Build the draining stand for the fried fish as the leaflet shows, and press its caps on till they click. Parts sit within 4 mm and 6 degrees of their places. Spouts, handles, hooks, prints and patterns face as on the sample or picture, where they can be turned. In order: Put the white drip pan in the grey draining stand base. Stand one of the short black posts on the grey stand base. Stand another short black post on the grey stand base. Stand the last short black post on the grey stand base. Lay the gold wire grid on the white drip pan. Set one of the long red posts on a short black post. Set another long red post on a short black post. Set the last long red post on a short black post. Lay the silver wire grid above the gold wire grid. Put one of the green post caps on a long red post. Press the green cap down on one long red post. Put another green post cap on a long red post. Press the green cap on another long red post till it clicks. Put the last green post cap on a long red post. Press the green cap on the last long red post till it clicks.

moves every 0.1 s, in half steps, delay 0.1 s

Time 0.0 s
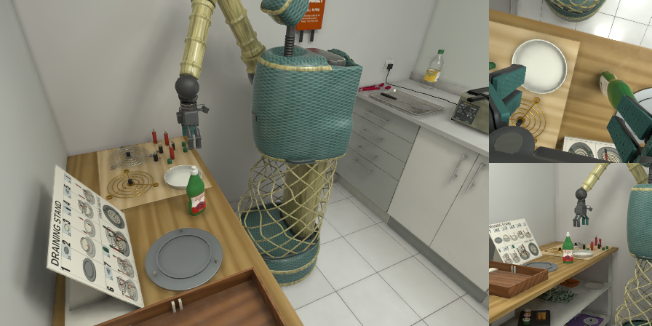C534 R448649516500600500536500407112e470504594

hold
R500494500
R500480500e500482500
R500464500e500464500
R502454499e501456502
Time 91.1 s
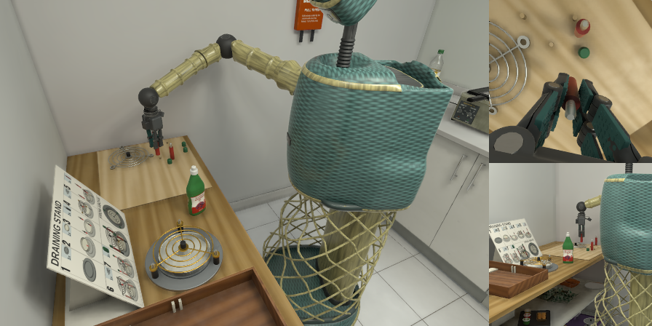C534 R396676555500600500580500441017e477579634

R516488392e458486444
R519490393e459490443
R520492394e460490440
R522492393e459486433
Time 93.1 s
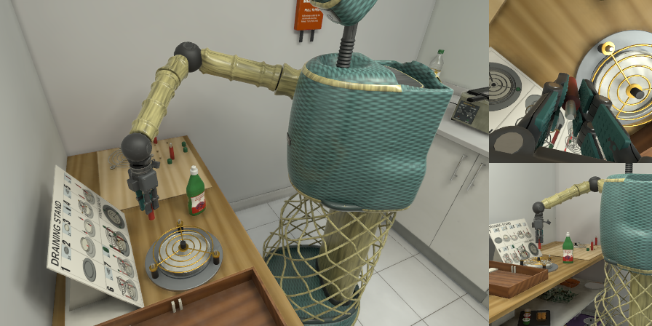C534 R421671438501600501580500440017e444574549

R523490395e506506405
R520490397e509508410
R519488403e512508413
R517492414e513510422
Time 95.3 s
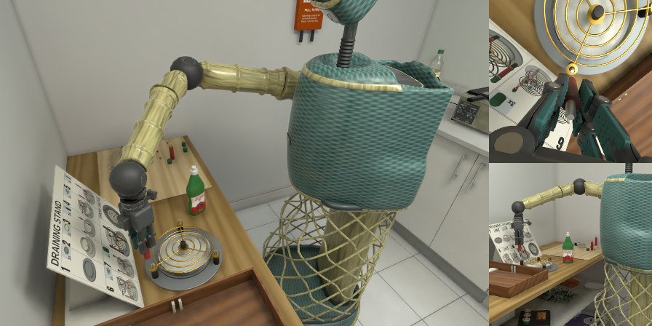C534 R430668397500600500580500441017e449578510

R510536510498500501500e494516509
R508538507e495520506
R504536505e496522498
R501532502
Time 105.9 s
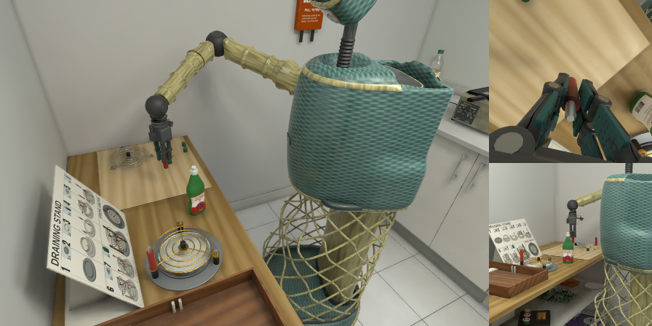C534 R416670517500600501580500440017e467574621

R523494392e457492424
R524494393e459492420
R529496395e462496421
R531496396e467492420
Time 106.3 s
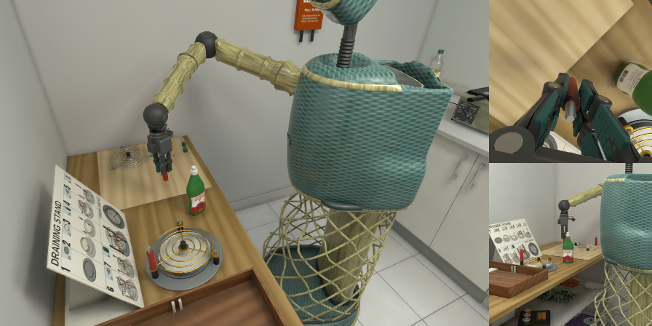C534 R421670494500600501580500441017e457572603

R537498397e469494416
R540498397e473494418
R544498399e476496415
R549498400e479498416
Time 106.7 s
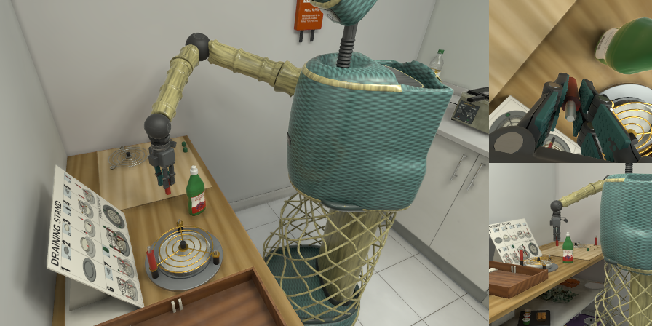C534 R429669471500600501580500440017e450571584

R555498403e483496418
R557498406e486496415
R564498409e490496417
R569498415e494494419
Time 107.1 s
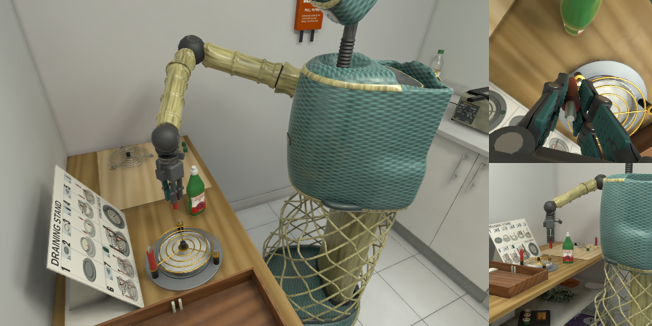C534 R442669450500600501580500441017e446570564

R572496420e497494420
R576494422e499496423
R579496422e502496420
R579496425e505496418
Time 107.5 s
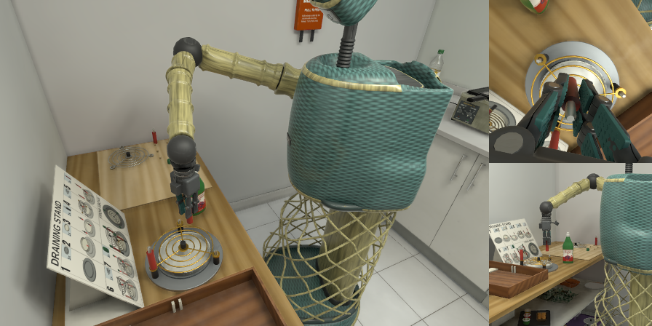C534 R458668432500600501580501441017e445569546

R572496430e507496424
R563496437e510496430
R550498447e508502441
R536498455
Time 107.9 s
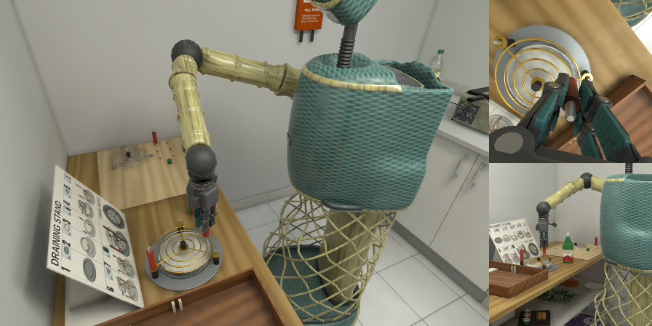C534 R473667418500600501580501440017e447568528

R521500469
R511498482
R506498491
hold
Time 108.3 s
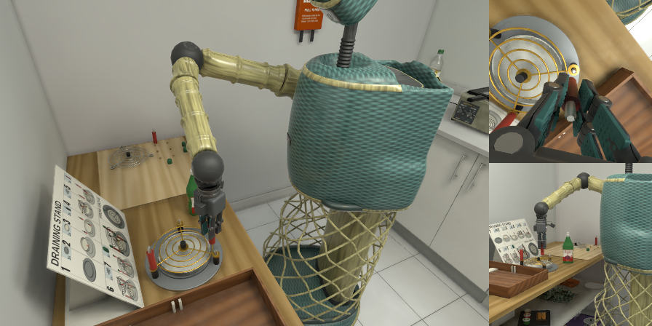C534 R477667412500600501580500441017e449568520

hold
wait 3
R500500503
hold
R500500503
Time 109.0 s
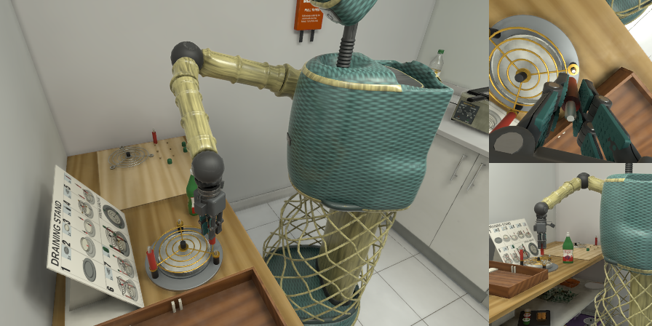C534 R477668412500600501580500441017e449568520

hold
hold
R504508502
R508520504e496514501
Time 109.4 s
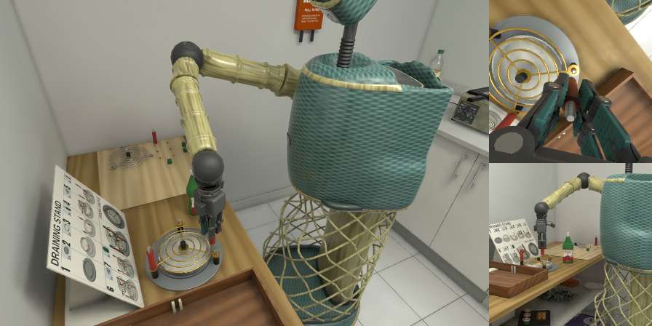C534 R477668412500600501580500441017e449568520

R512534506498500501500e494522499
R512544506e495524496
R509544506
R504538502
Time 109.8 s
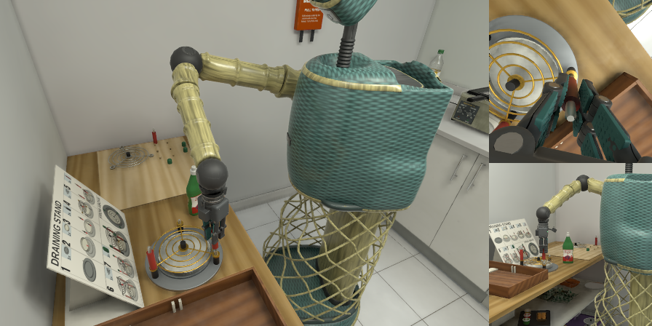C534 R480676413500600500580500441017e448572519

R500534500
R500532500
R501526502e496520498
R501522502e496520501
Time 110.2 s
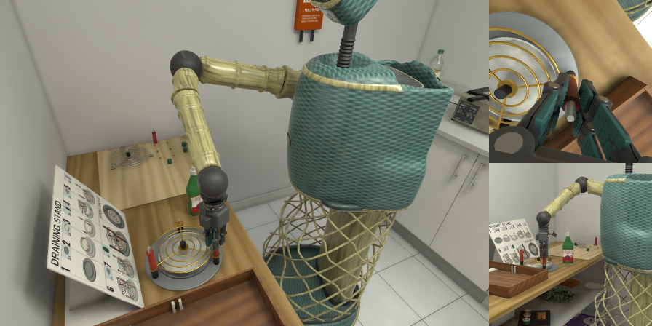C534 R480683413500600500580500440017e447575517

R500516500e499510496
hold
hold
hold
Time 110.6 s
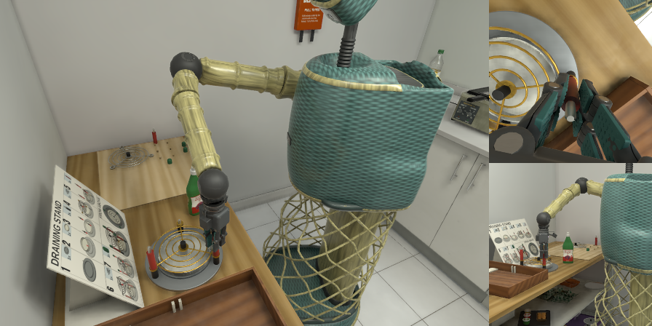C534 R480683413500600500580500440017e447576517

R501518502
R501520502
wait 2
R500516500
R500510500
R500506500
R500502500499500498515
hold
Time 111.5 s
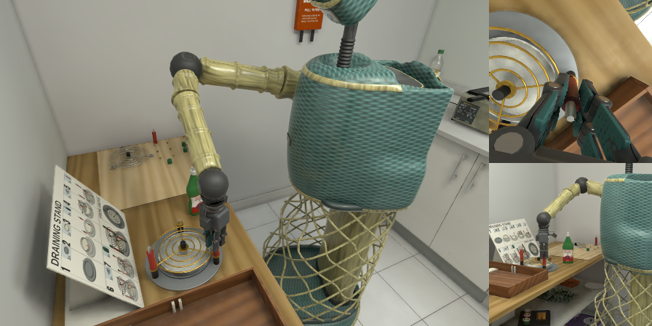C534 R480683413500600500580500440017e447576517

R500502500500500500500
hold
hold
R501490502
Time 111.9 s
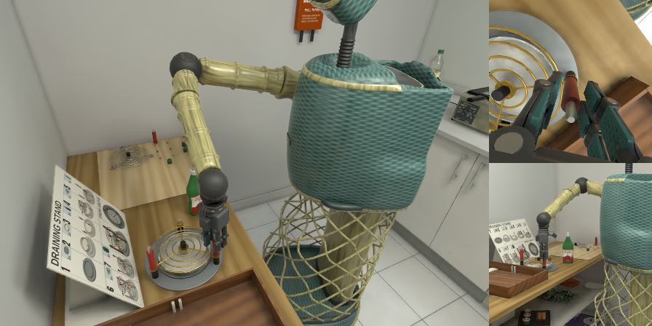C534 R480683413500600499580500440032e447576517

R500476500
R500456500e501482512
R500440500e504472515
R497434502e507462515
